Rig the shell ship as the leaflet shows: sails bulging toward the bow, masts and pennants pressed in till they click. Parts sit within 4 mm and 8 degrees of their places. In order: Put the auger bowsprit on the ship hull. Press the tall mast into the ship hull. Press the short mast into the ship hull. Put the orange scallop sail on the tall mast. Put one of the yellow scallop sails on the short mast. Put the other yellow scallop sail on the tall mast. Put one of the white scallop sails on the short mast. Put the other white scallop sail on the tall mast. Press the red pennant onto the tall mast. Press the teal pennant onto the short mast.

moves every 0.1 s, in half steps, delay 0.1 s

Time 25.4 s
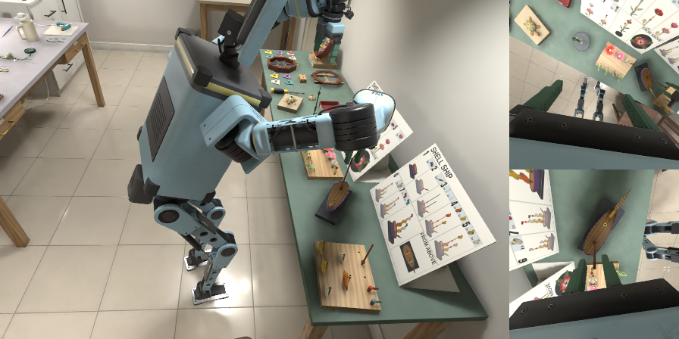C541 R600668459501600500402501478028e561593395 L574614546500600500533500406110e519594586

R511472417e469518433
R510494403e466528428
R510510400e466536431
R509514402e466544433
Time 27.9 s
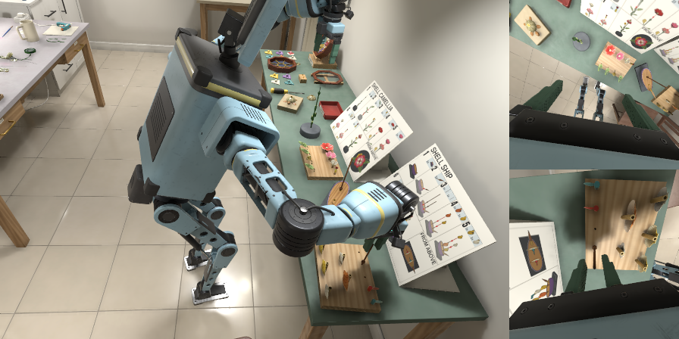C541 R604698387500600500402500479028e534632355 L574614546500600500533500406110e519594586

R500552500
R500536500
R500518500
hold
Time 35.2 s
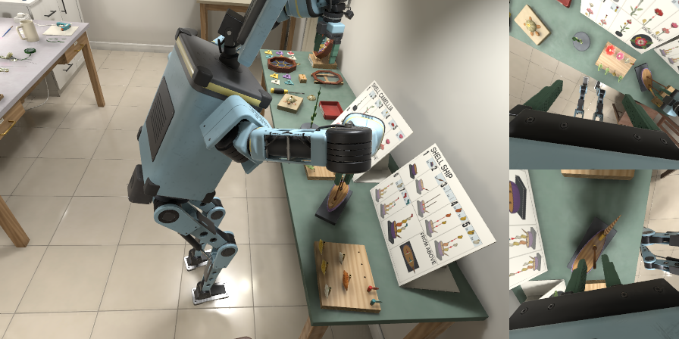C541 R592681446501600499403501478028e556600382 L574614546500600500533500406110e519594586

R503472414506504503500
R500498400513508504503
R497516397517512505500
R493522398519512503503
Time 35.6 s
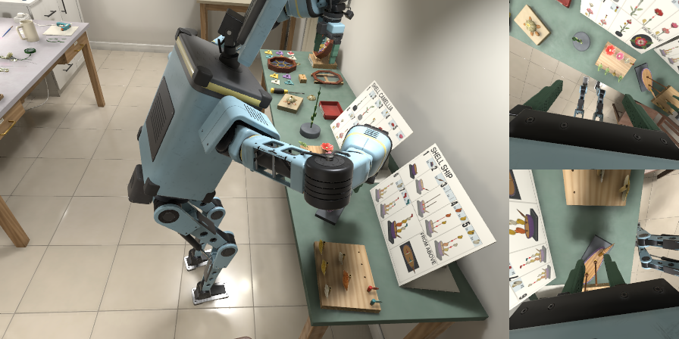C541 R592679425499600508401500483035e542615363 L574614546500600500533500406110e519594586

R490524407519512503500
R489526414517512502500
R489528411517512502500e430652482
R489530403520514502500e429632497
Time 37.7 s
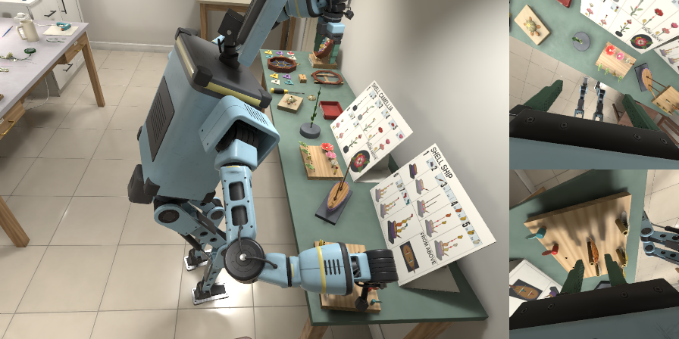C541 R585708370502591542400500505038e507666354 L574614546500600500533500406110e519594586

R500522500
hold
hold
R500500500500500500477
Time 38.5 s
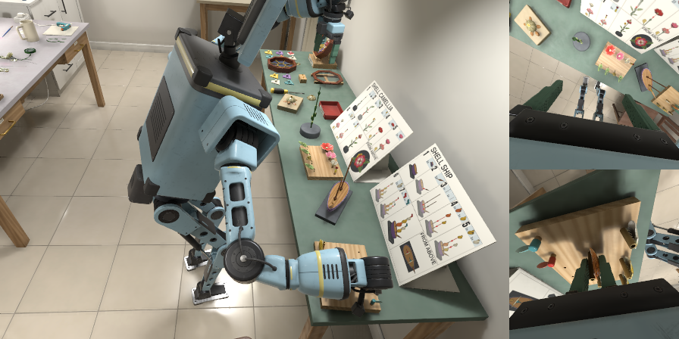C541 R585712370502591542400500505018e507667354 L574614546500600500533500406110e519594586

R500500500500500500496
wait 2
R500492500
R500480500
R500468500
R502462504500498500500
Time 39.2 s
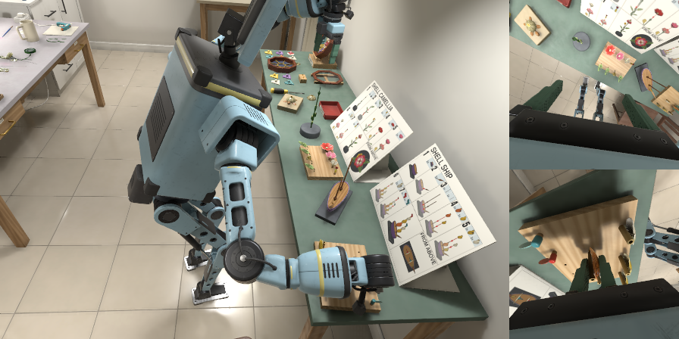C541 R585708370502591542400500505018e507666354 L574614546500600500533500406110e519594586

R508460529500492500500
R517458559500484500500
R523456578500476500500
R526454584501470501500e559444495
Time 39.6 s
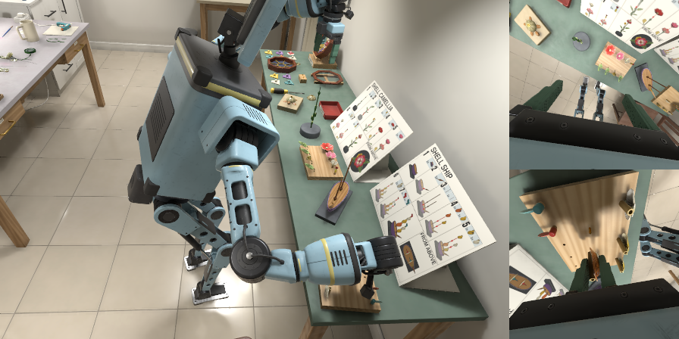C541 R588699381497591541400500493018e514661353 L574614546500600500533500406110e519594586

R526450584501468501500e564428496
R526446581503466500500e565412500
R527442580501466499500
R526438578501468499500
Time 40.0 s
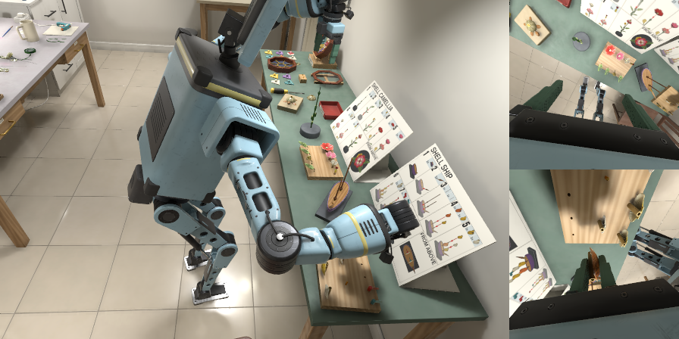C541 R594687399486591539405499468018e528642353 L574614546500600500533500406110e519594586

R524436577503468500500
R523438575501468501500
R520440578500468500500
R516442583501466499500
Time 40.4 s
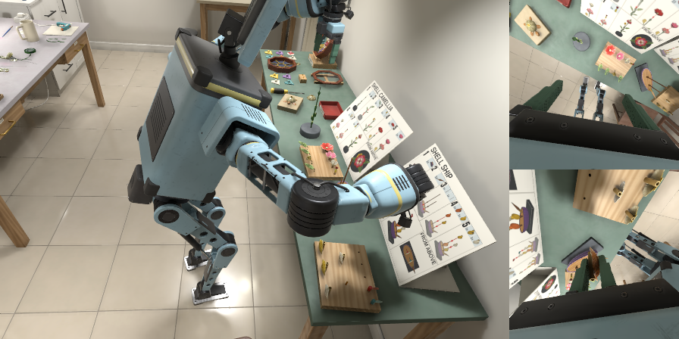C541 R599673416477591535416499446018e543615363 L574614546500600500533500406110e519594586

R514450586503466500500
R511456589501468501500
R507464593500468500500e550460570
R504468596501468499500
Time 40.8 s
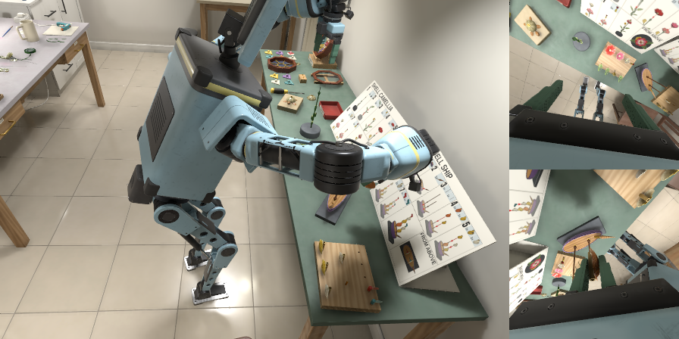C541 R602664436469591528432499427018e555603378 L574614546500600500533500406110e519594586

R504476593501470499500
R504484590500472500500
R503494573501484501500e533498555
R502500554e522512529
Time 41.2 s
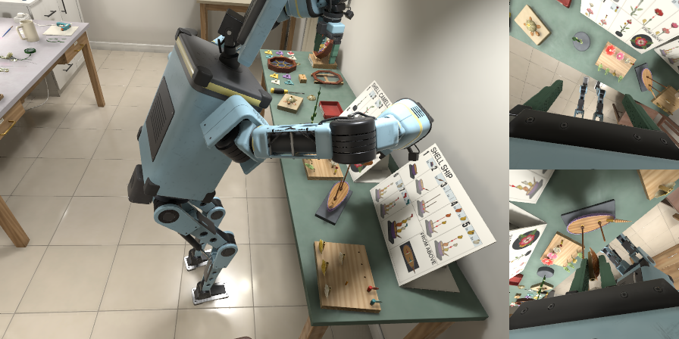C541 R602660455464591522447499415018e564599394 L574614546500600500533500406110e519594586

R501502525e510510509
Re501502501
hold
hold
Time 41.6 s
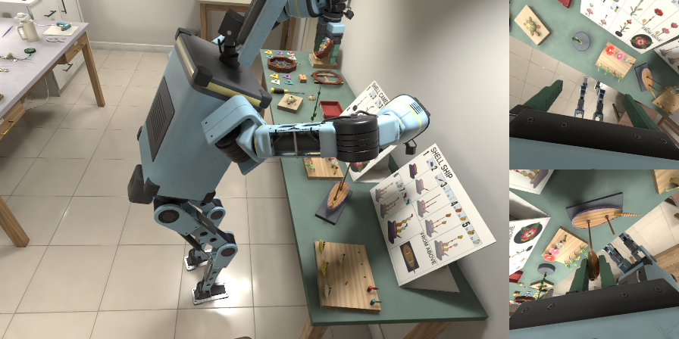C541 R602660458464590523447500415018e565600395 L574614546500600500533500406110e519594586

R489502506499500499500
R478506512
R475508515
R479510514499500499500
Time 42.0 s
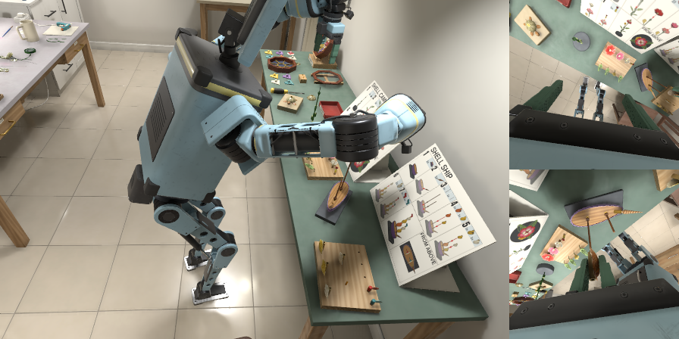C541 R599661461464591522447500415018e564600394 L574614546500600500533500406110e519594586

R489510506
R496510502
R500510500
R500510500
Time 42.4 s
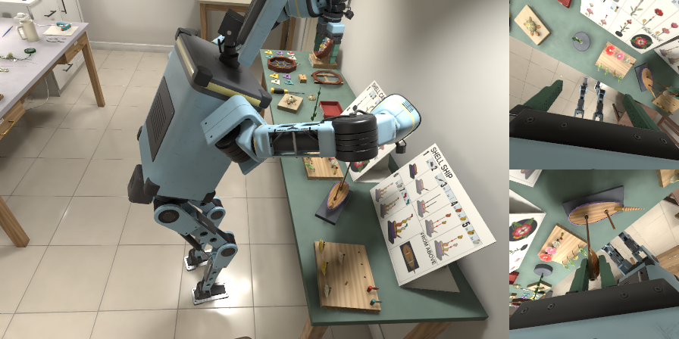C541 R597664462465591522447500415018e564600394 L574614546500600500533500406110e519594586

R500506500
hold
hold
R500520500
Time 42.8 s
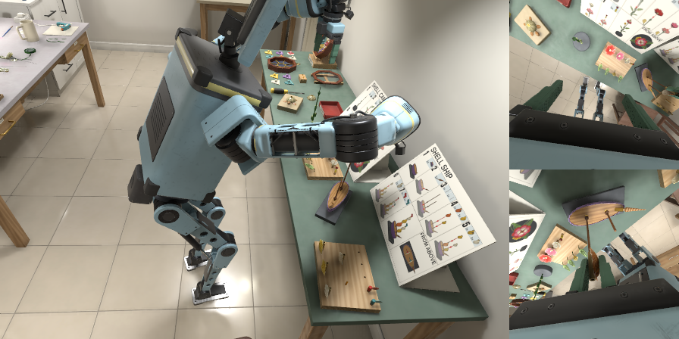C541 R597664462465591522447500415018e564600394 L574614546500600500533500406110e519594586

R500542500
R501564499
R501578499
R500584500
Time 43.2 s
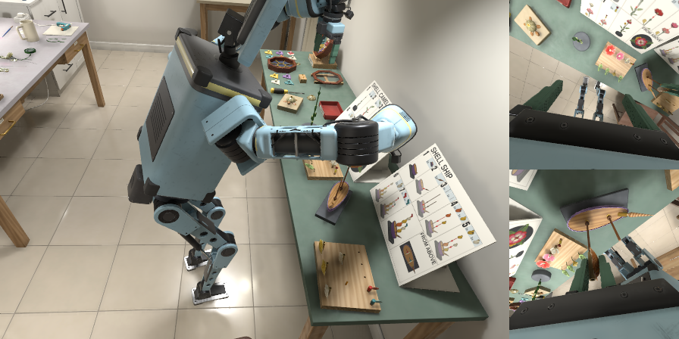C541 R597677462465591522447500415018e567605395 L574614546500600500533500406110e519594586

R500584500
R501580499
R501574499
R499558499
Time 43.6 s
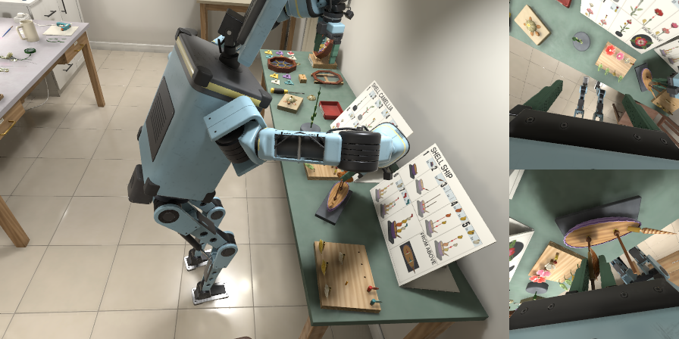C541 R598695462465591522447500415018e571612397 L574614546500600500533500406110e519594586

R500540497
R501520499
R501506499500500500520
hold
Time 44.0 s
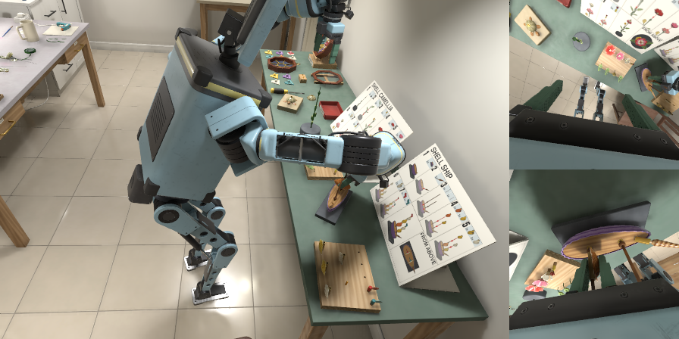C541 R598700462465591522447500415019e572614398 L574614546500600500533500406110e519594586

hold
hold
R499498501
hold
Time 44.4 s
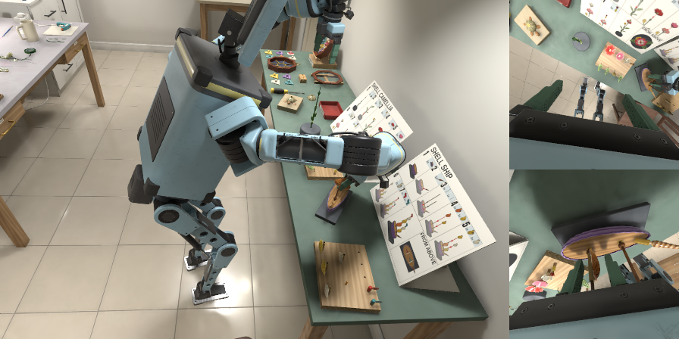C541 R598700461465591522447500415038e572614398 L574614546500600500533500406110e519594586

R500500500
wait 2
R504486498
R507470495
R511456494
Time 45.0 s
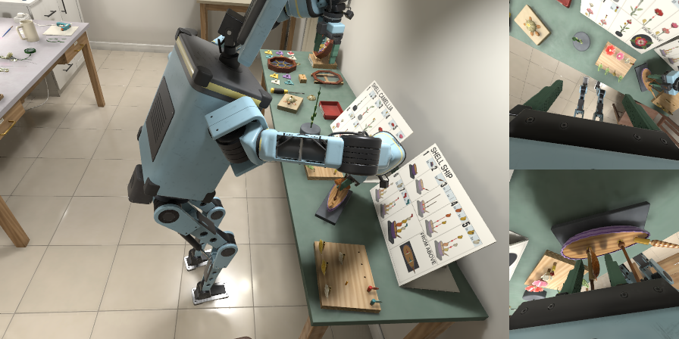C541 R598698461465591522447500415038e571613397 L574614546500600500533500406110e519594586

R515450489500502500500
R526436478500514500500
R532426462500526500500
R523426445500532500500
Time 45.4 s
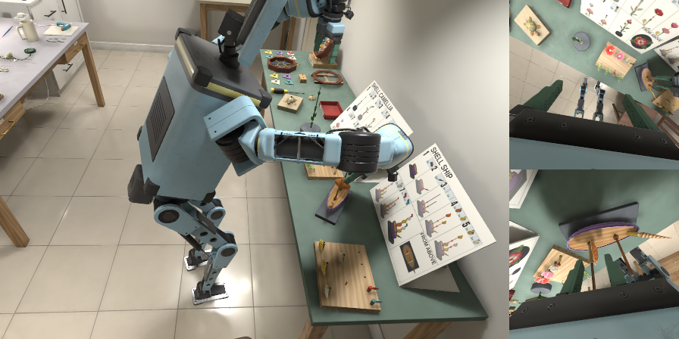C541 R603685457467591524441500419038e567608393 L574614546500600500533500406110e519594586

R507434433500534500500e452488431
R487450423499536501500e441504416
R471466416499536501500e430516408
R458486415500534500500
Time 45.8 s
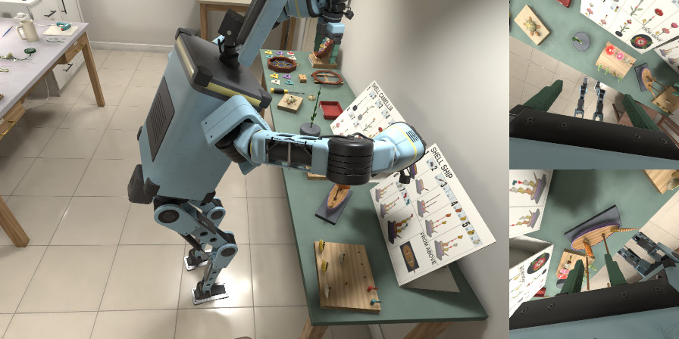C541 R603672442474591532422500438038e554608375 L574614546500600500533500406110e519594586

R448504417500534500500
R447518424500532500500
R449528431500530500500
R451538438499530501500
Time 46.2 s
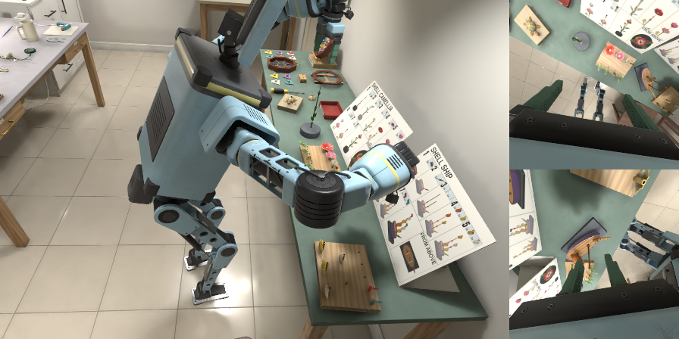C541 R592674424484591538409501459038e535627356 L574614546500600500533500406110e519594586

R452544443499530501500e421650468
R454550444499532501500e416638485
R452558440499534501500e409622498
R454564441497534500500e406604508
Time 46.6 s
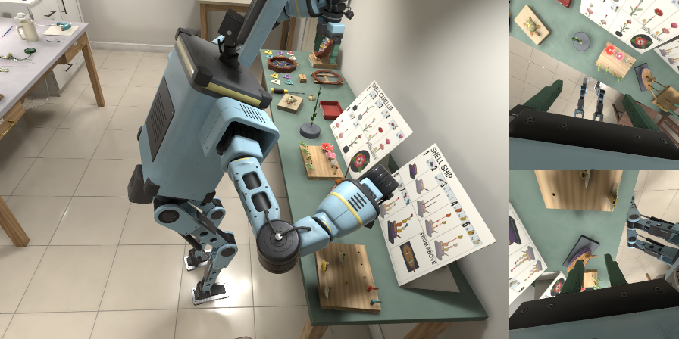C541 R581684412493591541402501483038e517658353 L574614546500600500533500406110e519594586

R457570444497534500500e404582513
R466566455499526501500
R477556468
R489536482
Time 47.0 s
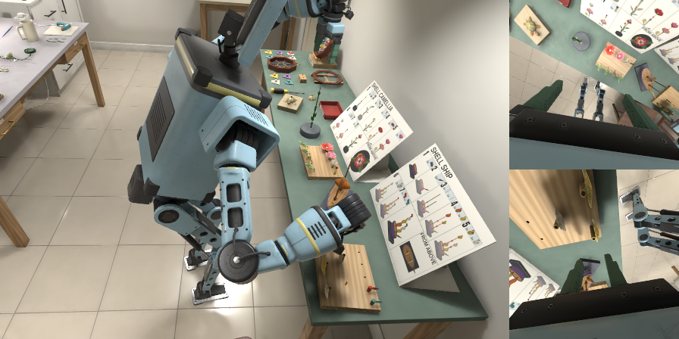C541 R573698401502591542400500504038e500672356 L574614546500600500533500406110e519594586

R495516493500500500500
hold
hold
R499512499
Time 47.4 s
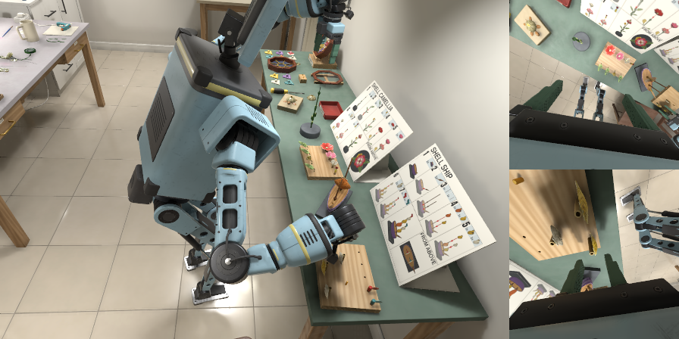C541 R572701399502591542400500504038e499672356 L574614546500600500533500406110e519594586

R499526499
R499540499500502500500
R500546500
R500540500
